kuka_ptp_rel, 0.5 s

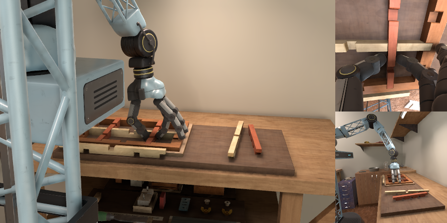R joints -27 58 -30 104 39 27 57, 705 5 889, 2 -14 -99, 12 -98 14, 19, tips 0 -22 175, 30 96 176, 0 20 177, -30 95 176. Torso joints 666. Base. Camera -465 -375 1308, 93 26 -27, 28 -96 1

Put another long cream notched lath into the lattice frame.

PTP_REL {A1 -0.61, A2 -1.97, A3 -2.49, A4 0.56, A5 0.06, A6 2.28, A7 -1.09}
GRIP(36.9)
SET_thumb({thumb_x 0.0, thumb_y -6.3, thumb_z 0.5})
SET_index({index_x 0.0, index_y 23.3, index_z -15.9})
SET_middle({middle_x 0.0, middle_y 7.4, middle_z 1.0})
SET_ring({ring_x 0.0, ring_y 24.3, ring_z -15.6})
SET_torso({t1 1.7})
